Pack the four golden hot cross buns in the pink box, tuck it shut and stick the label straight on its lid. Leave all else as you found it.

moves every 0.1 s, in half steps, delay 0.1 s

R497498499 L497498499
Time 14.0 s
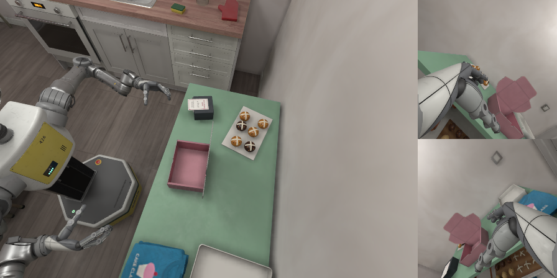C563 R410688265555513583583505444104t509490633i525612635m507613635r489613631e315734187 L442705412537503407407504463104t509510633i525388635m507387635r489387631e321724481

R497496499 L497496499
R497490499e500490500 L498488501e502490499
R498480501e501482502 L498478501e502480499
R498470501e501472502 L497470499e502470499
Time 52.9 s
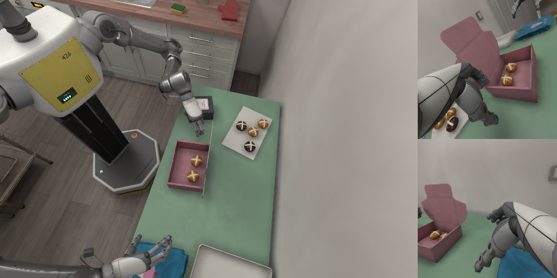C563 R461697250531571564594469488104t509490633i525612635m506613635r489613631e345639242 L493709376510598482447520582081t511498634i525401636m507401635r489456571e454687489

L577506580501502502500
L597508555501502502500
L610508526501500502500
L612510507501500502500
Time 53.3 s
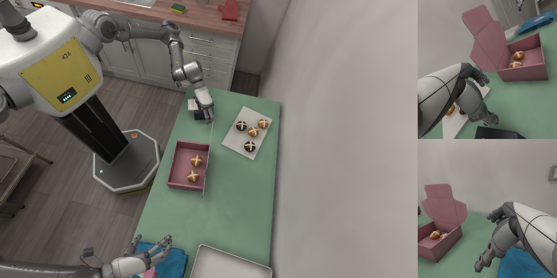C563 R461697250531571564594469488104t509490633i525612635m506613635r489613631e345639242 L507710393508598483448519583081t511498634i525401636m507401635r489456571e454673503

L614510494501500502500
L613508488
L614506485502500499500
L611508484502502499500
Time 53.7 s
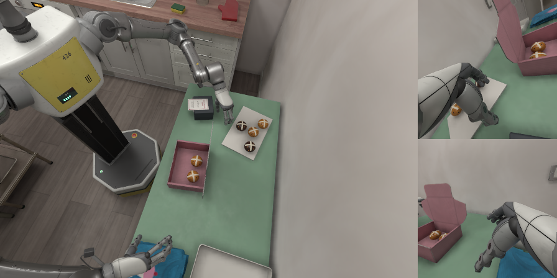C563 R461697250531571564594469488104t509490633i525612635m506613635r489613631e345639242 L532713393505598483448517584081t511498634i525401636m507401635r489456571e464668495

L611510484
L613510483500500500500
L610510483503500501500
L601508483
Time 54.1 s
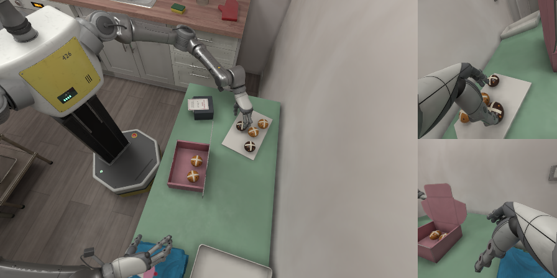C563 R461697250531571564594469488104t509490633i525612635m506613635r489613631e345639242 L556715390504598483449517584081t511498634i525401636m507401635r489456571e476665479

L580506486
L557504490
L527502494502500499500
hold
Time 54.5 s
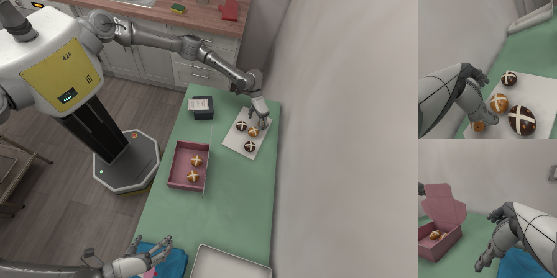C563 R461697249531571564594469488104t509490633i525612635m506613635r489613631e345639242 L574717388504599484449516584081t511498634i525401636m507401635r489456571e484662460

L496498500
hold
hold
hold
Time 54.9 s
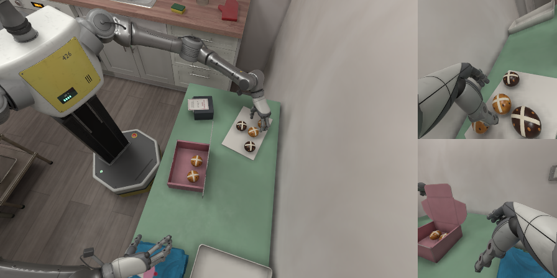C563 R461697250531571564594469488104t509490633i525612635m506613635r489613631e345639242 L575717387504599485449515585081t511498634i525401636m507401635r489456571e484662458

hold
L495498499
hold
hold
hold
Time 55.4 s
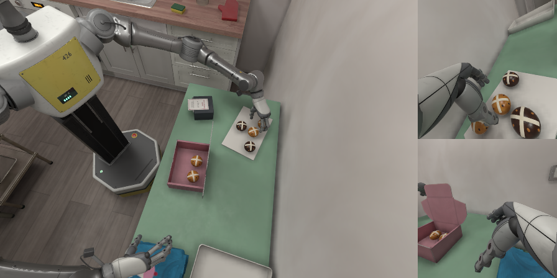C563 R461697250531571564594469489104t509490633i525612635m506613635r489613631e345639242 L575717387504599485449515585081t511498634i525401636m507401635r489456571e484662458

L496520498t500498500i500503500m500504500
L496540493t501497500i500504500m500505500
L497556490i500504500m500505500
L498556489t501497500i500504500m500505500
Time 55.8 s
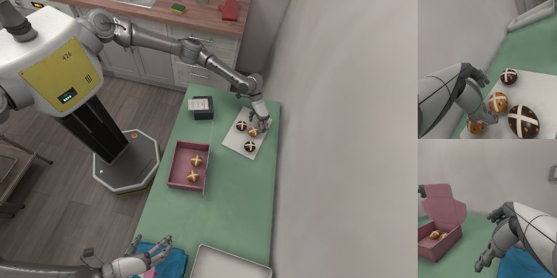C563 R461697250531571564594469488104t509490633i525612635m506613635r489613631e345639242 L575722386504599484449515585075t511496634i525404636m507405635r489456571e484664456

L498550492t501497500i500504500m500505500
L497536495t501496500i500504500m500505500
L496518498t501496500i500504500m500505500
L497504502t501496500i500505500m500505500
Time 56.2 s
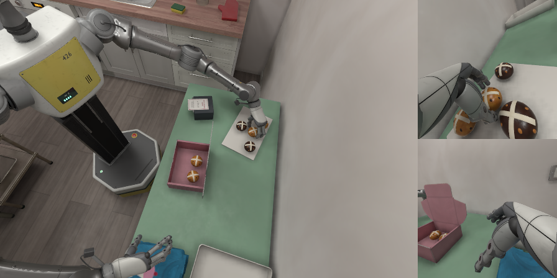C563 R461697249531571564594469489104t509490633i525612635m506613635r489613631e345639242 L575732384503599484449515585067t512492634i525408636m507410635r489456571e483668449

Lt501496500i500504500m500505500
Lt501496500i500505500m500505500
Lt501496500i500505500m500505500
Lt500501500i500505500m500499500
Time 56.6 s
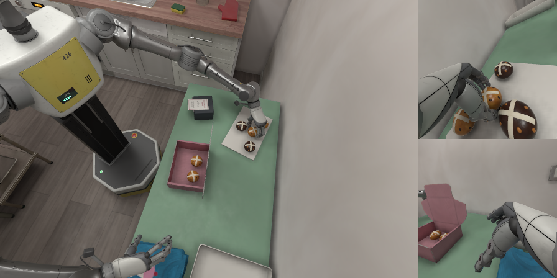C563 R461697250531571564594469488104t509490633i525612635m506613635r489613631e345639242 L575733384504599485449515585057t512488634i525415636m507416635r489456571e483668449

Li500505500m500499500
Lt500498500i500501500m500502500
Lt501491499i500501499m500504499r500500498
Lr500500497
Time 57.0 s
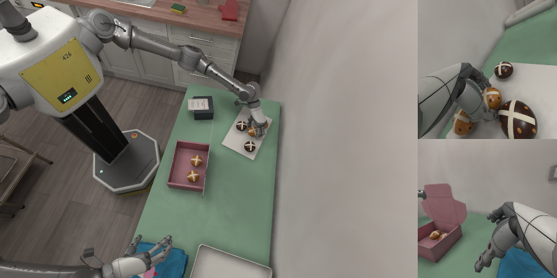C563 R461697249531571564594469488104t509490633i525612635m506613635r489613631e345639242 L575733384504599485449515585055t512489634i526418636m507417635r489456571e483668449

Lt501492500i500503500m500504500r500500497
L497496502t500494500m500505499r500500497
Lt500495500r500500497
Lt500495500r500500497
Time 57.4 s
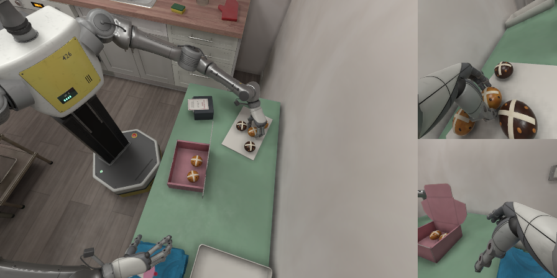C563 R461697250531571564594469489104t509490633i525612635m506613635r489613631e345639242 L575733384504599485449515585052t513486634i526418636m507417635r489456567e483668449

L497496502
Lt500494500m500503500r500499498
L497482502
L498456504
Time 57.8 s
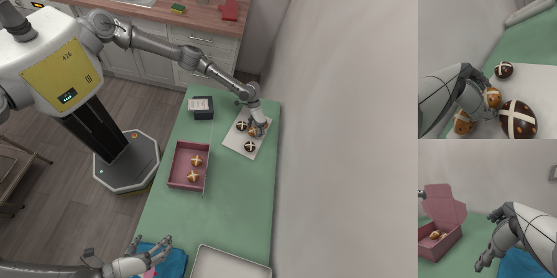C563 R461697250531571564594469488104t509490633i525612635m506613635r489613631e345639242 L575732384504599485449515585051t513486634i526418636m507418635r489456564e483668449

L492430507
L482414508
L459418510498502501500t500493499i500504499m500505499
L427436510496502505500e484486581
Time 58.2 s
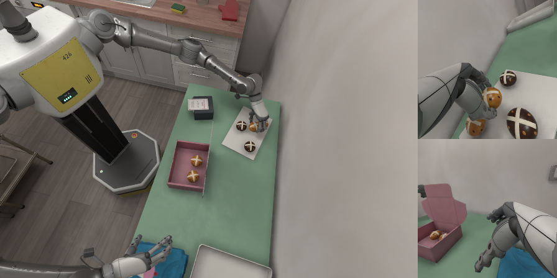C563 R461697250531571564594469489104t509490633i525612635m506613635r489613631e345639242 L573718385504599485449515585050t513485634i526419636m507418636r489455564e483665457

L402458510495502507500
L390472510495502507500
L386478511495502507500
L386480511495502507500
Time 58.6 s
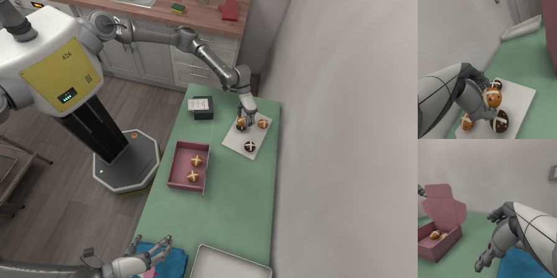C563 R461697250531571564594469489104t509490633i525612635m506613635r489613631e345639242 L553710387501598482449516585049t513485634i526420635m507419635r489455564e478663476

L386480511495504507500
L386480511495504507500
L388480510493502508500
L388480510494502510500
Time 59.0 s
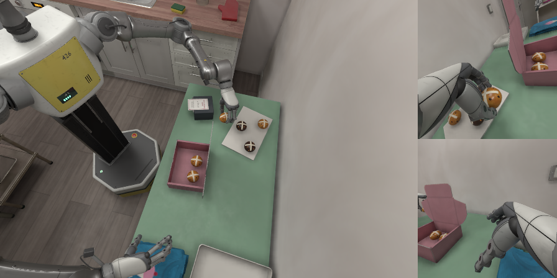C563 R461697250531571564594469489104t509490633i525612635m506613635r489613631e345639242 L529705389497598479450516585048t513484634i526420635m507420635r489455564e469662492

L386482503496502509500
L388484493496504509500
L391490475496504509500
L398494455494504510500
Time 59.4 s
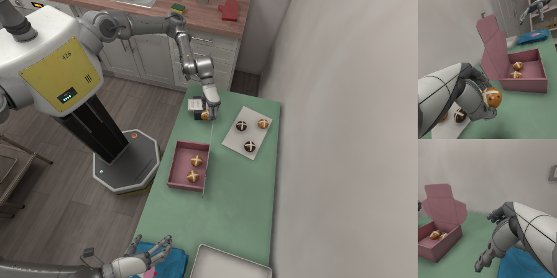C563 R461697250531571564594469489104t509490633i525612635m506613635r489613631e345639242 L506702388491597476450516585048t513484634i526420635m507420635r489455564e461662502

L412502435493502508500t500494500
L427506418493502508500t500494500
L445510405493504508500t500494500
L461514398495504507500t500495499
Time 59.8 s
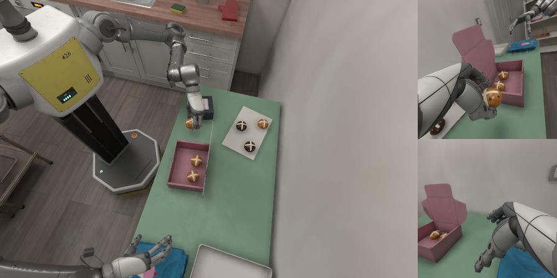C563 R461697250531571564594469488104t509490633i525612635m506613635r489613631e345639242 L488702373485595472450517585047t513484634i526420635m507420635r489455564e460673495

L471518394497502506500t499495499
L475518392497502506500t499495499
L477518393494502506500t499495500
L479518392494502506500t499495500
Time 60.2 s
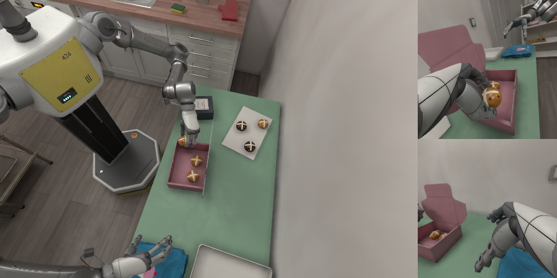C563 R461697249531571564594469488104t509490633i525612635m506613635r489613631e345639242 L483706350479593471451516586047t513484634i526420635m507420635r489455564e465686474

L481518395496500505500t499494499i499503500m500504499
L481518400496500505500t500493499
L482516413495500503500t499493499
L488512435495500503500t499494500i500503500
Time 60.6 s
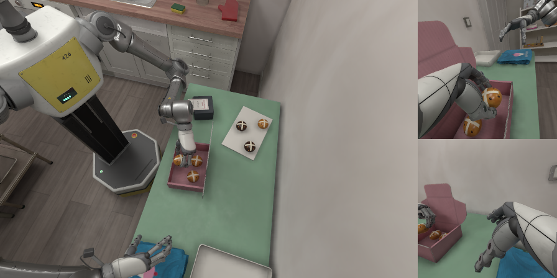C563 R461697249531571564594469488104t509490633i525612635m506613635r489613631e345639242 L478711328475592469452516586047t513484634i525421635m507420635r489455564e466693452

L493506460t499494500
Lt499494500
Lt499493499
L500500504t499493499
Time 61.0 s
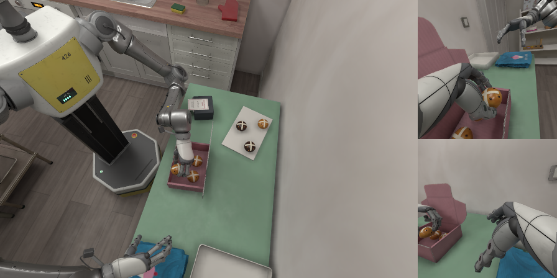C563 R461697249531571564594469488104t509490633i525612635m506613635r489613631e345639242 L477712320474591467451517586046t513484634i526421636m507421635r489455564e465695443

Lt499493499
L501512502t499494499
L501532502t499494499
L501550502t499494499
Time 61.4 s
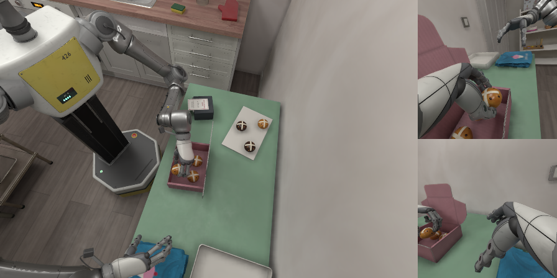C563 R461697249531571564594469488104t509490633i525612635m506613635r489613631e345639242 L477714320474591467451517586046t513483634i526421636m507421635r489455564e464696443

L499558503t499494499
L499560503t499494499
L499558503t499494499
L499550503t499494500
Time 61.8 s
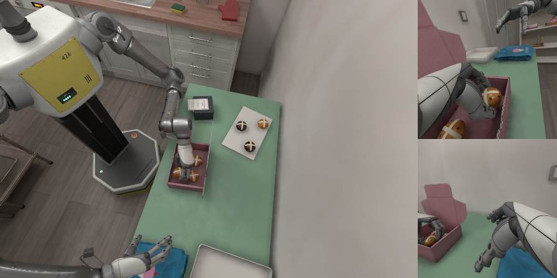C563 R461697249531571564594469488104t509490633i525612635m506613635r489613631e345639242 L477726320474591467451517586046t513483634i526421636m507421635r489455564e460699444

L499538503t499494500
L499522503t499494500
L499508503t499494499
Lt498494499
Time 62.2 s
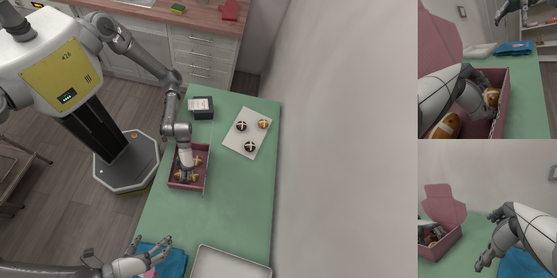C563 R461697249531571564594469488104t509490633i525612635m506613635r489613631e345639242 L477734320474591467451517586046t513483634i526421636m507421635r489455564e457702444

Lt498494499
Lt498494499
Lt498494499
Lt499496500i500502500m500502500
Lt500499500i500501500m500501500
Lt500501500i500499500m500499500
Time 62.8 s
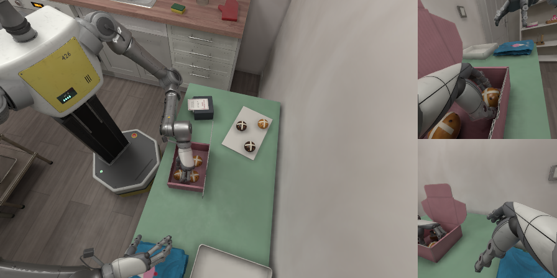C563 R461697249531571564594469488104t509490633i525612635m506613635r489613631e345639242 L477734320474591467451517586046t513483634i526421636m508421635r489455564e457702444

hold
Lt500501500i500499500m500499500
Lt500501500i500499500m500499500
Lt500503500i500497500m500497500
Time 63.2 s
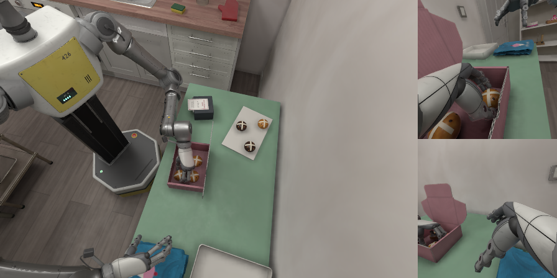C563 R461697249531571564594469488104t509490633i525612635m506613635r489613631e345639242 L477734320474591467451517586049t513485634i526420636m508419635r489455564e457702444

Lt499505500i500491500m500492500r500501502
Lr500501505
Lt500502500m499495500r500501506
Lt500499500
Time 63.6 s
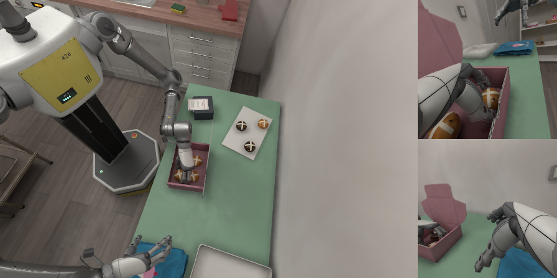C563 R461697249531571564594469488104t509490633i525612635m506613635r489613631e345639242 L477734320474591467451517586062t512490634i526412636m508412635r489456567e457702444

Lt500498500r500500503
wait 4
L502500503
hold
hold
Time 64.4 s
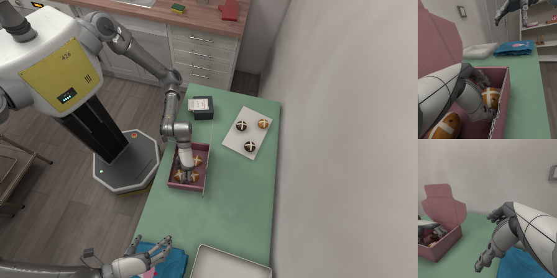C563 R461697249531571564594469488104t509490633i525612635m506613635r489613631e345639242 L478734320474591467451517586061t512488634i526411636m507411635r489457571e457702444

hold
L499472503t499503500i500496500m500496500
L498444504t499507500i500493500m500493500
L498426504t498509500i500490500m500491500
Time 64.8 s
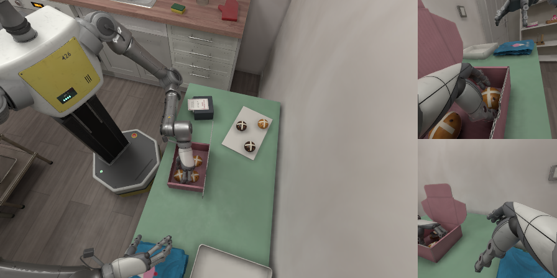C563 R461697249531571564594469488104t509490633i525612635m506613635r489613631e345639242 L478732320474591467451517586062t512488634i526410636m507410635r489457571e458702444

L494422506
L488416516
L485420534500496500500
L496446569501488502500m500499500
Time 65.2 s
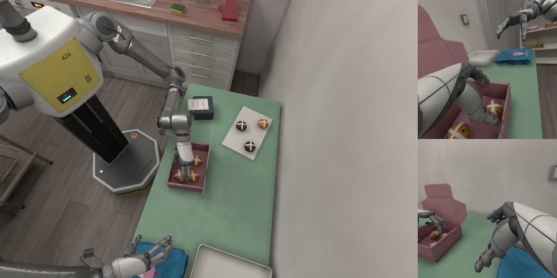C563 R461697249531571564594469488104t509490633i525612635m506613635r489613631e345639242 L477716321475591467451518585080t511497634i526401636m507401635r489457571e462698445

L511476600499484503500
L523494616499482503500
L527498618499480503500
L526500617499478503500
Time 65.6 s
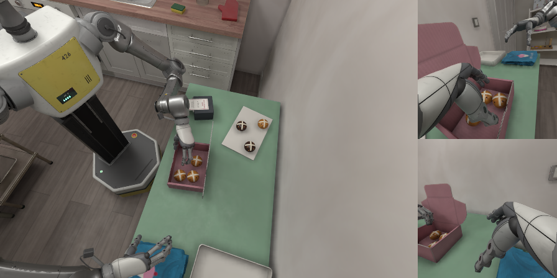C563 R461697249531571564594469488104t509490633i525612635m506613635r489613631e345639242 L478709339478590464442518580081t511498634i526400636m507400635r489457571e460697460

L526502617501480502500
L526502617502480503500
L532502615500478504500
L541504610499478503500
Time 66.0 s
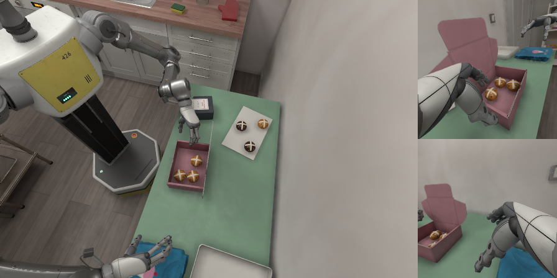C563 R461697249531571564594469488104t509490633i525612635m506613635r489613631e345639242 L484709362482590461430516570081t511498634i526400636m507400635r489457571e452694482

L554504605501476502500
L567506593501476502500
L579506581499476503500
L591508565499476503500
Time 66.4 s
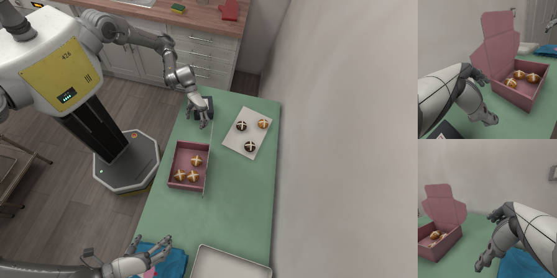C563 R461697250531571564594469488104t509490633i525612635m506613635r489613631e345639242 L495709384487590457419515557081t511498634i526400636m507400635r489457571e443688498

L600508553501476502500
L607510537501476502500
L610510526500476500500
L610510519500478500500
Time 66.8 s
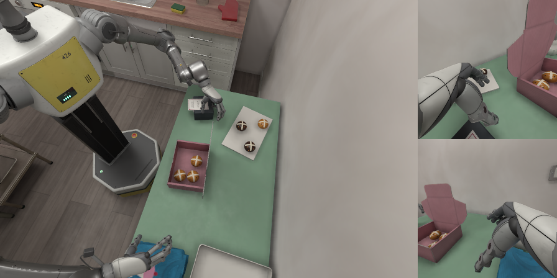C563 R461697250531571564594469488104t509490633i525612635m506613635r489613631e345639242 L513711395491589455412514545081t511498634i526400636m507400635r489457571e445685500

L611510517500478500500
L613508516500478500500
L611510517500478500500
L611510517500478500500e550494443
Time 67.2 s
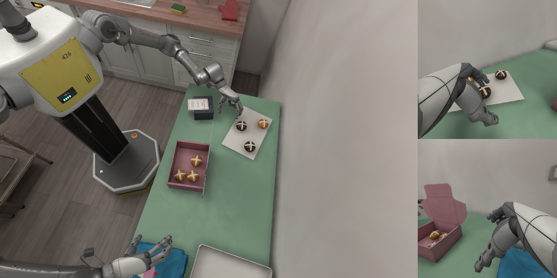C563 R461697250531571564594469488104t509490633i525612635m506613635r489613631e345639242 L540714399498589454405512528081t511498634i526400636m507400635r489457571e453685492

L610510515500478500500
L612508514500478500500
L612508514500478500500
L607510514502478499500
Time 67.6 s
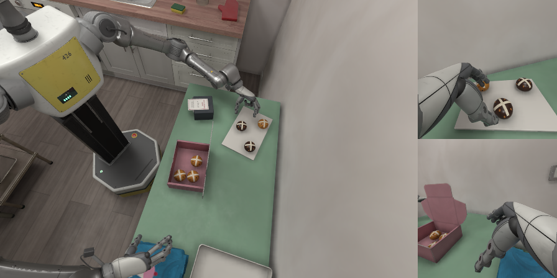C563 R461697250531571564594469488104t509490633i525612635m506613635r489613631e345639242 L564716403503588453402511514081t511498634i526400636m507400635r489457571e464683480

L600508514502480499500
L579506509502484499500
L557502506502488499500
L529502502502492499500
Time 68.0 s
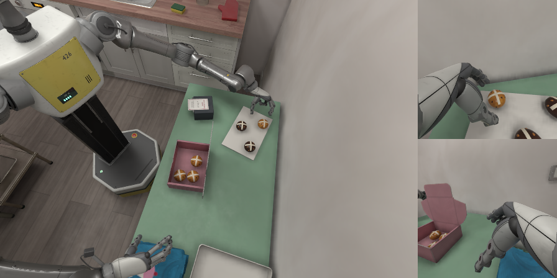C563 R461697250531571564594469488104t509490633i525612635m506613635r489613631e345639242 L585718406508588454400510501081t511498634i526400636m507400635r489457571e474679466

hold
hold
hold
hold
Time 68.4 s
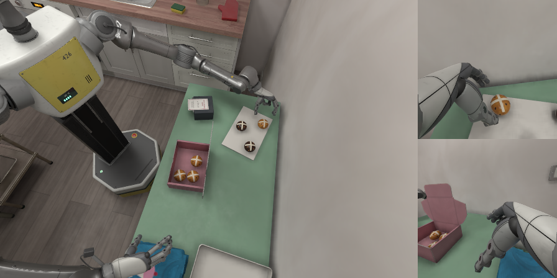C563 R461697250531571564594469489104t509490633i525612635m506613635r489613631e345639242 L589719406510589455400510497081t511498634i526400636m507400635r489457571e476677462

hold
hold
L497498499
hold
L497498499
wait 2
L499516491t500497500i500502500m500503500
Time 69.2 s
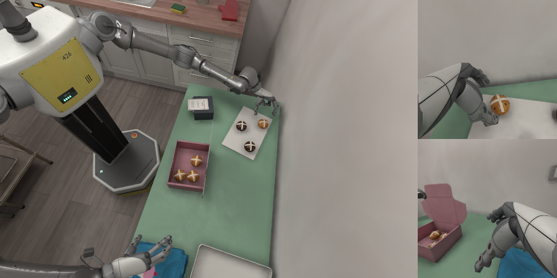C563 R461697250531571564594469489104t509490633i525612635m506613635r489613631e345639242 L589719406510589455401510497081t511498634i526400636m507400635r489457571e476678461

L501536481t501496500i500504500m500505500
L501550474t501496500m500505500
L503550473t501496500i500504500m500505500
L501542478t501496500i500504500m500505500
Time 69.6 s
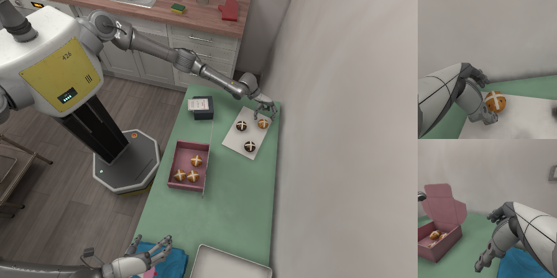C563 R461697250531571564594469488104t509490633i525612635m506613635r489613631e345639242 L590727402510589455400510498073t511494634i526404636m507405635r489457571e476679456

L500532484t501496500i500504500m500505500
L498516492t501496500i500504500m500505500
Lt501496500i500504500m500505500
L497498502t501496500i500504500m500505500
